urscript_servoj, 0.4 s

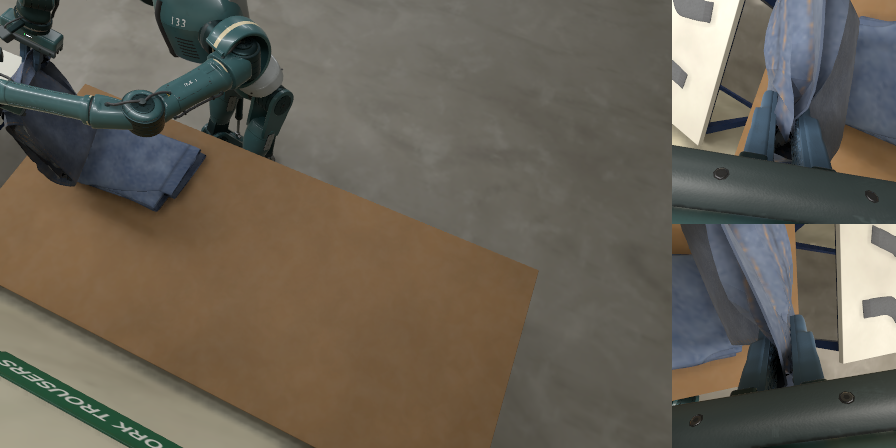R joints 131 25 -101 106 -91 94 35, 478 -104 410, 59 -23 -78, 46 -69 56, 12. L joints 103 11 -74 53 -65 84 -105, 569 -35 409, 2 -61 -79, -47 69 -55, 13. Torso joints 407. Base. Camera 369 944 1181, -22 -23 -95, -74 68 0
servoj([2.2884, 0.4401, -1.7572, 1.8480, -1.5921, 1.6359, 0.6196]) # right
rq_move(227) # right
servoj([1.8031, 0.1917, -1.2905, 0.9174, -1.1326, 1.4685, -1.8250]) # left
rq_move(225) # left
set_torso([0.407])
set_base([0.000, 0.000, 0.0000])

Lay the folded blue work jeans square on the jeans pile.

servoj([2.2913, 0.4379, -1.7562, 1.8503, -1.5930, 1.6385, 0.6268]) # right
rq_move(241) # right
servoj([1.8037, 0.1971, -1.2891, 0.9258, -1.1332, 1.4661, -1.8262]) # left
rq_move(240) # left
set_base([0.000, 0.000, -0.1448])
